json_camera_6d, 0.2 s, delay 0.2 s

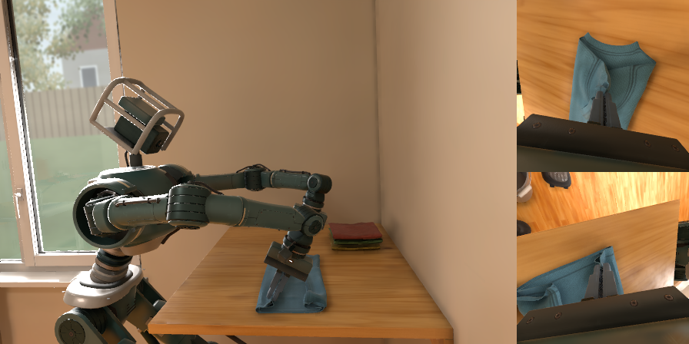R 37 307 970, -39 90 16, -91 -41 9, 3. L 135 234 1267, -29 94 16, 95 31 -10, 2. Base. Camera 451, -6 -99 -11
{"right": {"position": [0.037, 0.307, 0.970], "rotation": [-0.151, 0.112, -0.982, -0.907, -0.411, 0.093], "gripper": 0.003}, "left": {"position": [0.135, 0.234, 1.267], "rotation": [0.144, -0.118, 0.983, 0.946, 0.309, -0.101], "gripper": 0.002}, "base": [0.000, 0.000, 0.000]}

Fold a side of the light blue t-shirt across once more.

{"right": {"position": [0.041, 0.317, 0.970], "rotation": [-0.151, 0.112, -0.982, -0.882, -0.464, 0.083], "gripper": 0.005}, "left": {"position": [0.146, 0.257, 1.268], "rotation": [0.143, -0.120, 0.982, 0.932, 0.350, -0.093], "gripper": 0.000}, "base": [0.000, 0.000, 0.000]}
